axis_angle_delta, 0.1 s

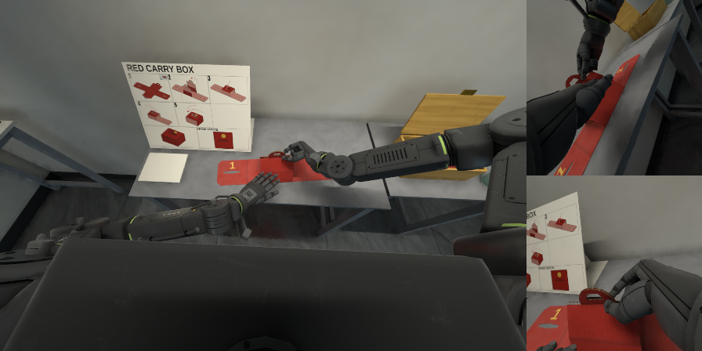R 463 -54 878, 5 82 -57, 100 -7 -1, 0, tips 13 32 102, 14 46 103, 5 37 57, -8 34 51, -17 33 46. L 330 17 808, 24 -20 -95, -72 61 -31, 25, tips 47 -87 63, 23 -120 81, 4 -129 86, -14 -121 82, -34 -104 70. Base. Camera 118 2 1377, 47 2 -88, 4 -100 0

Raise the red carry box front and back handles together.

right position: 0.0 0.1 0.1; rotation: -0.65 -0.05 -0.76 0.3; thumb: 0.1 0.7 -0.2; index: 0.1 -0.5 -0.2; middle: 0.0 0.0 -0.3; ring: 0.0 0.0 -0.2; little: 0.0 0.0 -0.1
left position: -2.3 1.3 -1.0; rotation: -0.06 -0.14 0.99 7.1; gripper: 2.5; thumb: 0.0 0.0 0.0; index: 0.0 0.0 0.1; middle: 0.0 0.0 0.0; ring: 0.0 0.0 0.0; little: 0.0 0.0 0.0
base: 0.0 0.0 0.0
